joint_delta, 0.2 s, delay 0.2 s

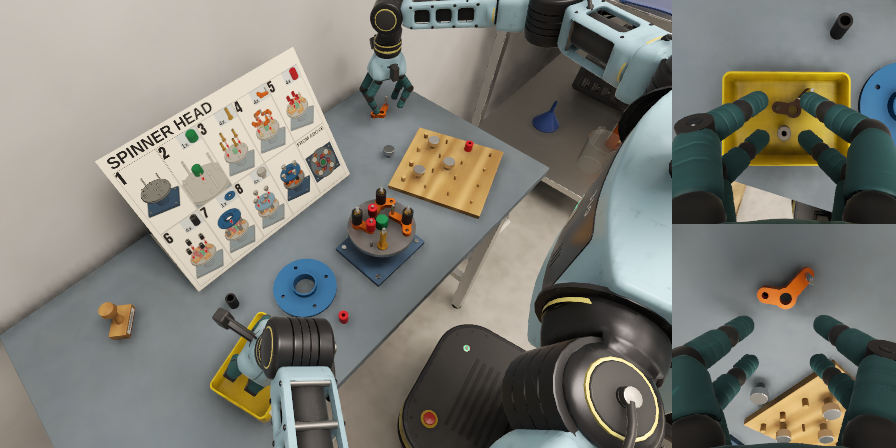R joints 85 41 -93 61 91 -83 146, 582 -317 62, -3 2 -100, -60 -80 1, 45, tips 19 -31 131, 19 31 131, -19 31 131, -19 -31 131. L joints 106 93 -119 136 -126 63 -32, 428 335 94, 49 5 -87, 11 -99 0, 24, tips 18 20 131, 19 -20 131, -19 -20 131, -19 20 131. Torso joints 661. Base. Camera 184 406 739, 36 -44 -82, -82 -57 -5

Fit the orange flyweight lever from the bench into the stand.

R493482502468497510552501t500500500i500500500m500500500r500499500 L500500500500501501500499t500500500i500500500m500500500r500500500 B500500500
